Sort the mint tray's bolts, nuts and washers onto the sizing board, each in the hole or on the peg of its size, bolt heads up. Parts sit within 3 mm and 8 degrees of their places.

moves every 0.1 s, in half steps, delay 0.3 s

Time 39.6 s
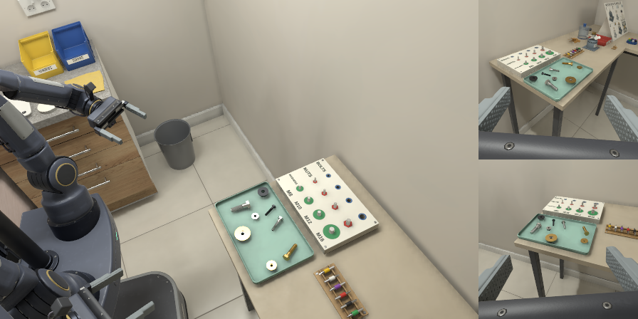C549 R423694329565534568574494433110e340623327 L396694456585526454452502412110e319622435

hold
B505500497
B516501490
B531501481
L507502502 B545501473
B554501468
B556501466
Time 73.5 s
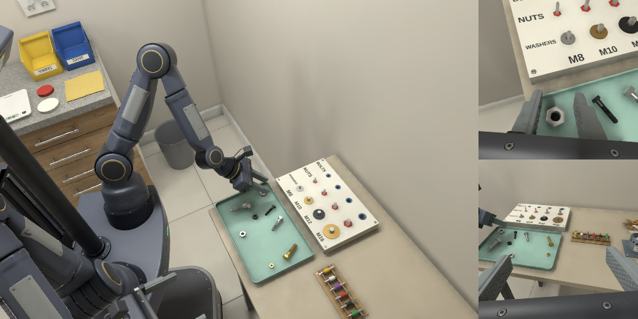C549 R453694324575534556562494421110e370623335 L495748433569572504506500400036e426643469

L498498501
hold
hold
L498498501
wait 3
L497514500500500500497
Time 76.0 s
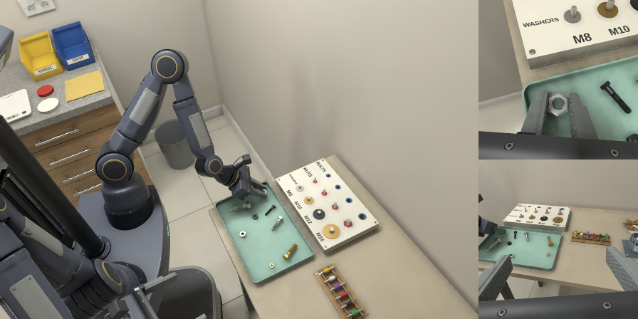C549 R453694324575534556562494421110e370623335 L494756433569572505507500400023e433650471

L535440501502510499500
L564436500500516500500
L589446499500522500500
L602462495500528500500
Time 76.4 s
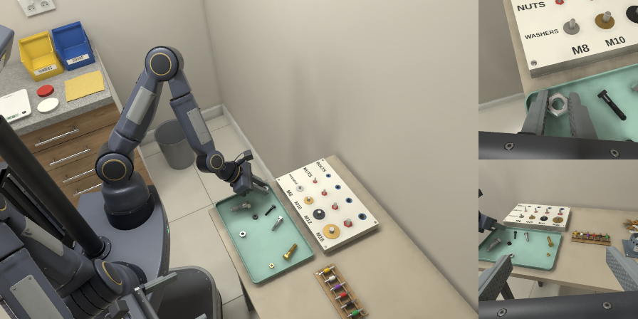C549 R453695324575534556562494421110e370623335 L495752434569572505507500400023e430647470

L597480489499528498500e531502454
L583492483499524498500e540502433
L574496478500522500500e543502404
L576494465502524499500e547510387
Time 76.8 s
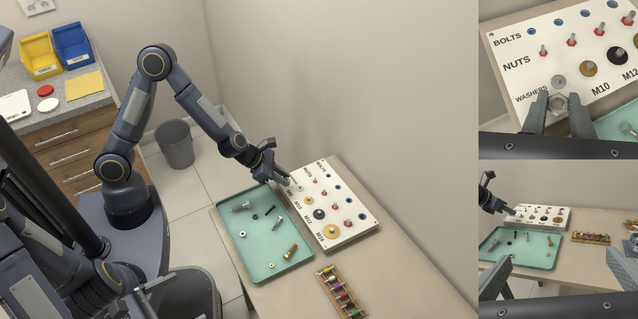C549 R453694324575534556562494421110e370623335 L516741433568573492488500401023e427642465

L583492449502528499500e552528393
L585492430502530499500e554542410
L573496420500530500500e550550432
L564498412499528498500
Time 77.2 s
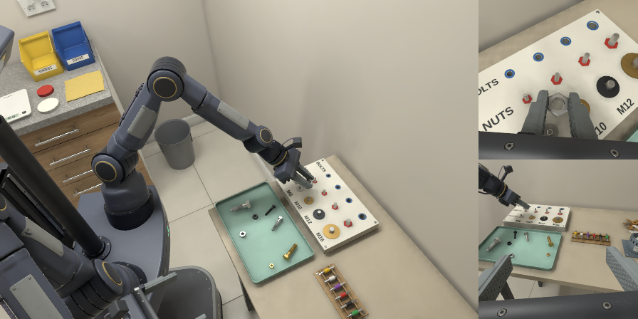C549 R453694324575534556562494421110e370623336 L533740427566572479470500405023e437643446

L557500407499524498500
L546508416500518500500
L534518433500512500500
L520518459499508498500
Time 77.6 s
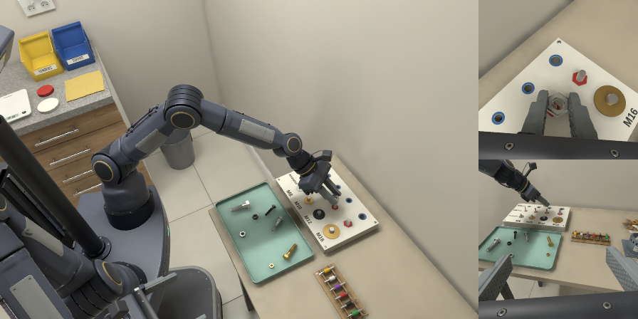C549 R453695323575534556562494421110e370623335 L548740411560572467452500413023e447653429

L505508485
hold
hold
hold
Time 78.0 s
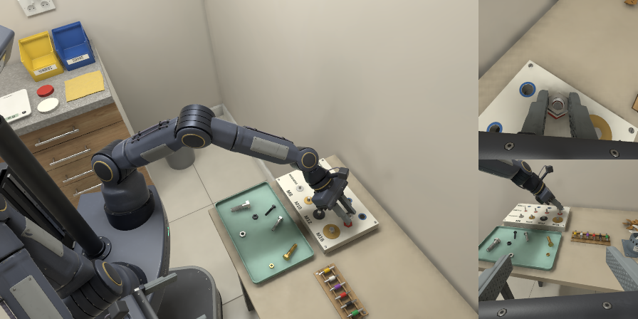C549 R453695323575534556562494421110e370623336 L556743396557572460442500418023e453663421

L500500503
L500502503
L500504503
L498508501
L498510501
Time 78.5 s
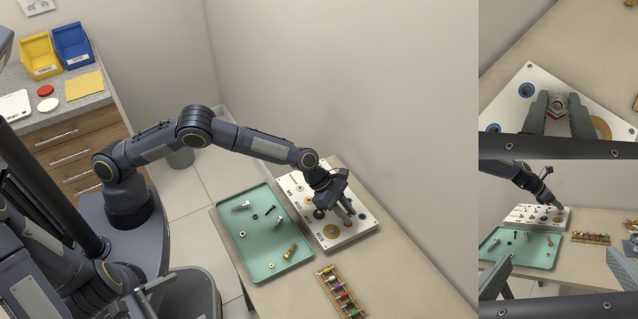C549 R453695323575534556562494421110e370623335 L556743396557572460442500418023e454664421

L497510503
L498508501
L498510501
L498510501
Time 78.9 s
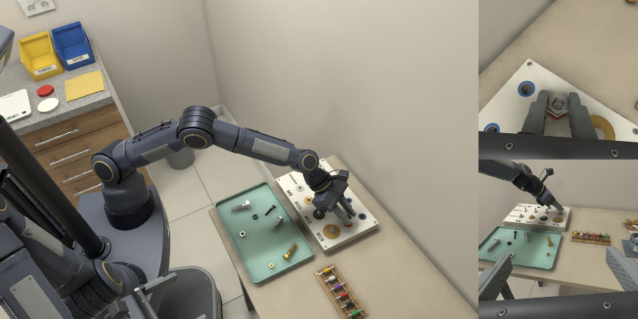C549 R453695323575534556562494421110e370623335 L556745396557572460442500418023e454665422

L498508501
L498510501
L498510501
L498508501
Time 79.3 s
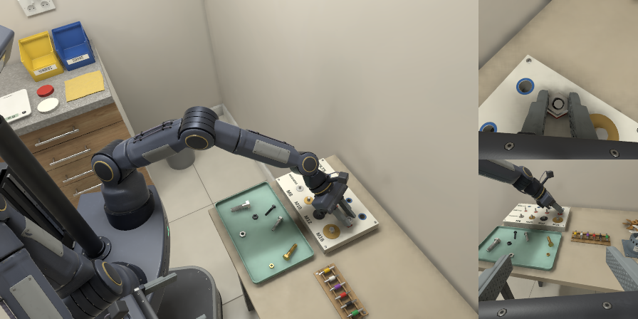C549 R453695323575534556562494421110e370623335 L556748396557572460442500418023e455666422

hold
hold
hold
L497498503500500500510
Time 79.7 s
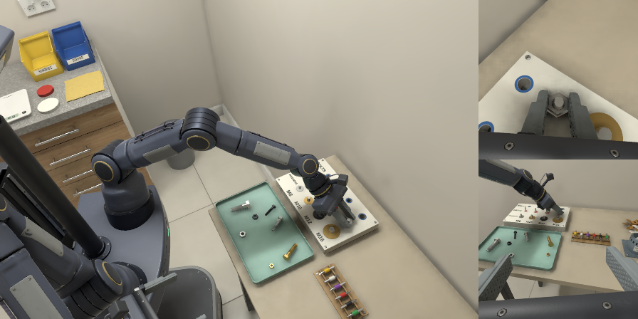C549 R453695323575534556562494421110e370623335 L556750396557572460442500418023e456667422

L497498503500500500508
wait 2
L493484498
L485460492500502500500
L462450481500508500500
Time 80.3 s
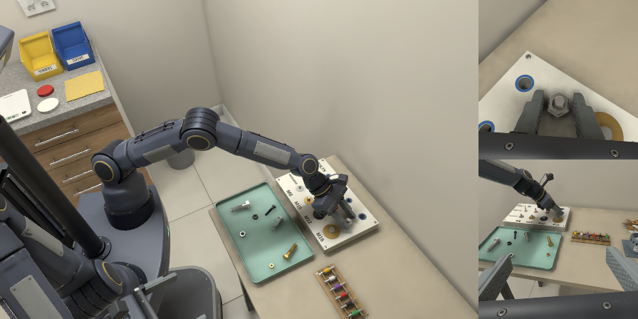C549 R453695323575534556562494421110e370623335 L556750396557572460442500418033e456667422

L430460466499516498500
L408478456499522498500
L398490451499526498500
L397498450500528500500
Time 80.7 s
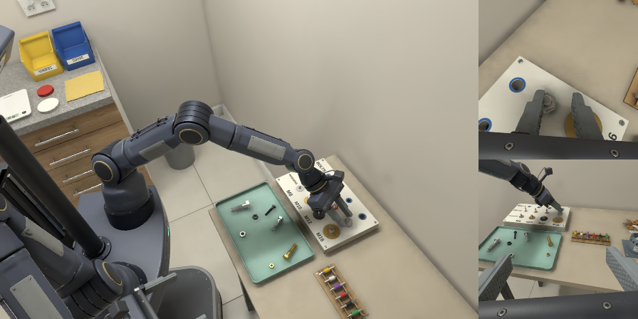C549 R453695323575534556562494421110e370623335 L553744394556572459440500420031e452661422

L397500450498530501500
L394500447497532500500
L398500451499532498500e477478520
L400506453500530500500e483484515
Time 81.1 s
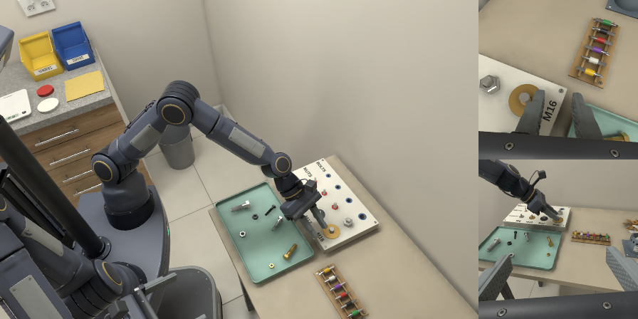C549 R453695323575534556562494421110e370623335 L529741383547571448425500434031e445649429

L400516450498526501500e493492519
L417528461498520501500e507506523
L441538472499514498500e519520521
L466532485500508500500e519520515
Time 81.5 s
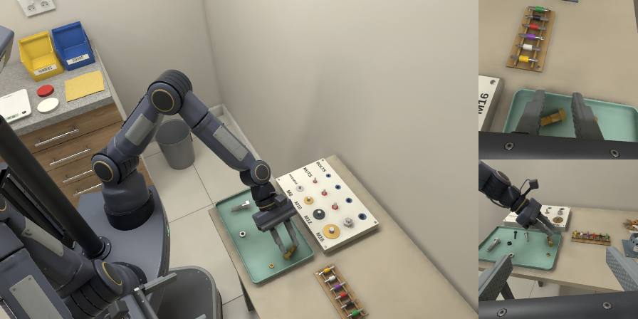C549 R453694323575534556562494422110e370623335 L507742371534571438412501452031e440644434

L485516495e511512509
L496502501e503502503
hold
hold
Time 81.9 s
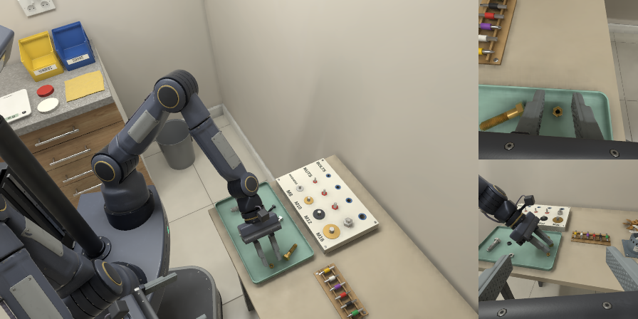C549 R453694323575534556562494421110e370623335 L496749366529570435408500460031e442647438

L497514500
L497528500
L498534501
L498530501
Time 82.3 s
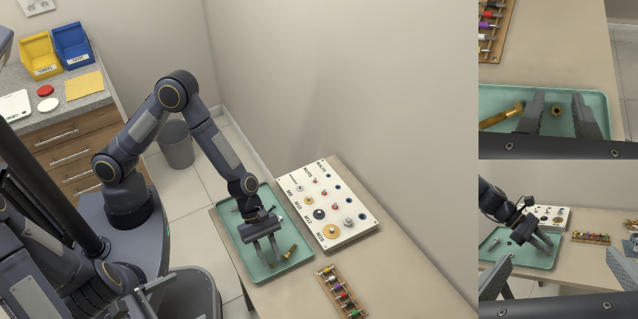C549 R453694323575534556562494421110e370623335 L496749366528570435408500460031e443647439

L498518501
hold
hold
hold
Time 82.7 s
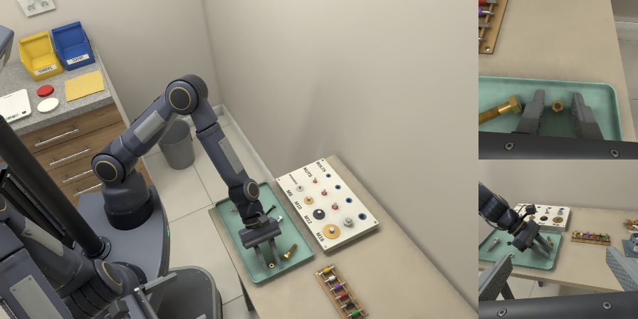C549 R453695323575534556562494421110e370623335 L496756366528571435408500460031e448653442

L497498500499500498469
hold
hold
hold
hold
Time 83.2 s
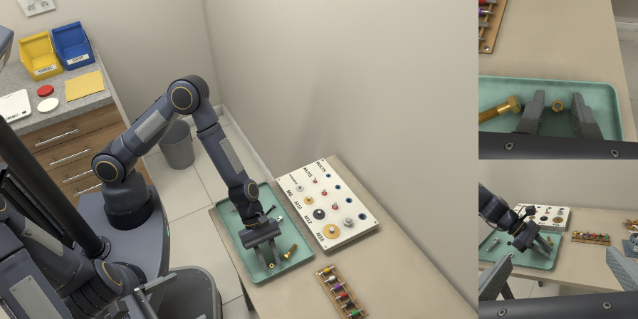C549 R453695323575534556562494421110e370623335 L496756366529570435408500460031e448655444

hold
hold
hold
L501486507
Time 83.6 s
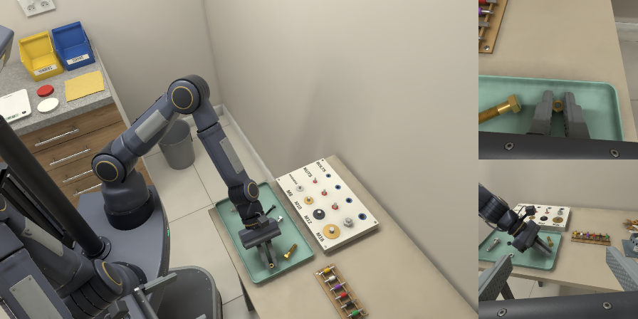C549 R453695323575534556562494421110e370623335 L496756366529570435408500460012e448655444

L507462517500498500500
L522452540500494500500
L537462569500488500500
L550474590500482500500
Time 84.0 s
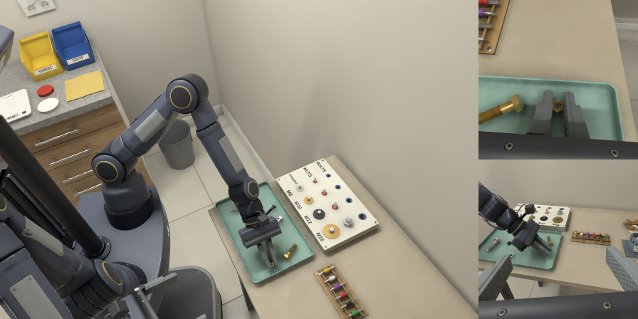C549 R453695324575534556562494421110e370623335 L497754367529570435408500460012e448654444

L553482597500478500500
L553484600500476500500
L555484601500474500500
L553486597500474500500
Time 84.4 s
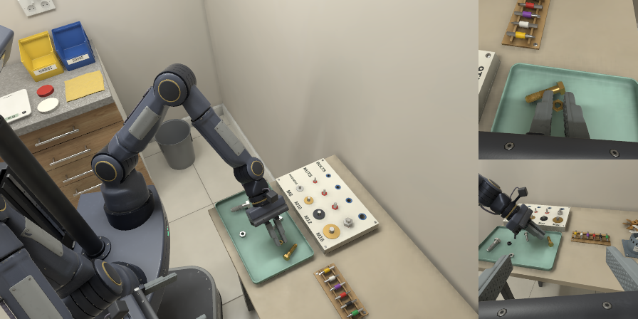C549 R453695324575534556562494421110e370623335 L506747383535570438413500451012e441646444

L555486598500474500500
L553486597500474500500
L555486598502474499500
L555486598502476499500
